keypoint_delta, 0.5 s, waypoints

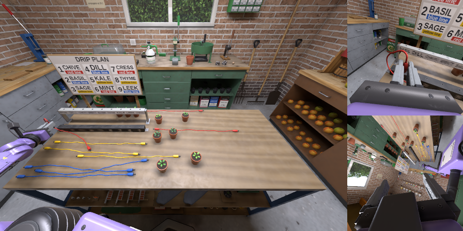R 422 45 73, -65 51 56, -37 44 -82, 94. L -702 479 452, -23 21 95, 97 0 23, 14. Base. Head 15 42. Camera 607, 0 67 74, 100 0 0

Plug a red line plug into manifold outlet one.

R500500501 L466549564486512494513512500 B500500500
